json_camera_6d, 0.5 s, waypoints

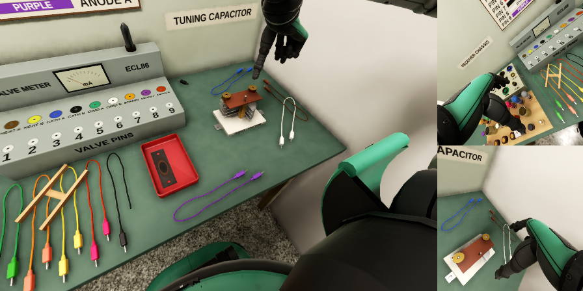R 128 -204 461, -8 57 82, 67 -58 47, 96, tips 15 -12 123, 24 105 124, 6 106 126, -10 40 66, -22 39 60. L -466 111 114, -7 58 81, 46 74 -49, 96, tips 15 12 123, 21 -106 124, 4 -106 125, -13 -107 122, -28 -104 102. Base. Head -28 47. Camera 1260, 7 -58 -81
{"right": {"position": [0.128, -0.204, 0.461], "rotation": [-0.742, -0.581, 0.335, 0.666, -0.578, 0.472], "gripper": 0.096, "thumb": [0.015, -0.012, 0.123], "index": [0.024, 0.105, 0.124], "middle": [0.006, 0.106, 0.126], "ring": [-0.010, 0.040, 0.066], "little": [-0.022, 0.039, 0.060]}, "left": {"position": [-0.466, 0.111, 0.114], "rotation": [0.886, -0.340, 0.316, 0.459, 0.743, -0.487], "gripper": 0.096, "thumb": [0.015, 0.012, 0.123], "index": [0.021, -0.106, 0.124], "middle": [0.004, -0.106, 0.125], "ring": [-0.013, -0.107, 0.122], "little": [-0.028, -0.104, 0.102]}, "base": [0.000, 0.000, 0.000], "head": [-0.481, 0.820]}

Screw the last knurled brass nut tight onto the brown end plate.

{"done": true}
